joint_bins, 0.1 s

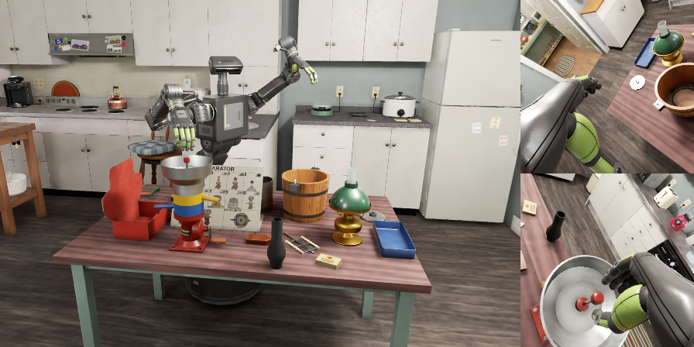R joints 98 82 -66 67 74 -82 5, 445 -661 411, 1 0 -100, 92 -40 1, 40, tips 15 19 124, 21 75 126, 4 75 125, -13 75 122, -28 77 109. L joints 129 21 -77 76 88 -104 54, 484 79 610, 0 0 -100, -100 0 0, 96, tips 15 29 113, 21 -122 114, 4 -122 115, -13 -123 111, -29 -119 91. Torso joints 429. Base. Camera 1537 -1629 748, -58 76 -30, 79 61 1

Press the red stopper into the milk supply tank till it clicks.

130 132 131 144 128 118 138 109 128 128 128 128 128 128 128 128 128 128 128 128 128 128 128 128 128 128 128 128 128 128 255 128 128 128 128 128 128 128 128 128 128 128 128 128 128 128 128 128 128 128
